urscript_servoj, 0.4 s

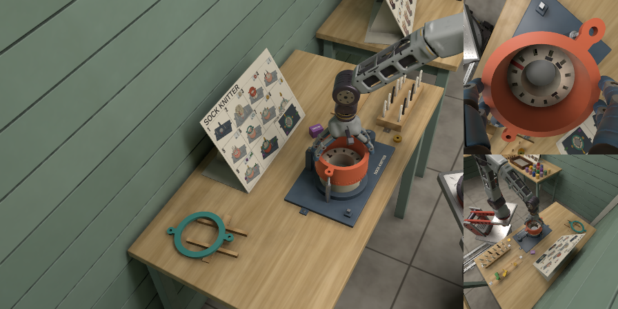R joints 20 12 119 -1 48 -19, 721 -149 149, 0 -1 -100, 100 -1 0, 126, tips 19 -83 141, 18 84 140, -18 84 140, -18 -83 141. Torso joints 312. Camera 1029 940 1335, 2 -69 -72, -99 8 -10
servoj([0.3435, 0.2087, 2.0839, -0.0099, 0.8460, -0.3310])
rq_move(0)
set_thumb([0.019, -0.083, 0.141])
set_index([0.018, 0.084, 0.140])
set_middle([-0.018, 0.084, 0.140])
set_ring([-0.018, -0.083, 0.141])
set_torso([0.312])

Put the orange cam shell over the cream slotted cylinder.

servoj([0.3428, 0.2217, 2.0963, -0.0102, 0.8209, -0.3300])
set_thumb([0.018, -0.057, 0.149])
set_index([0.018, 0.049, 0.150])
set_middle([-0.018, 0.049, 0.150])
set_ring([-0.018, -0.049, 0.150])
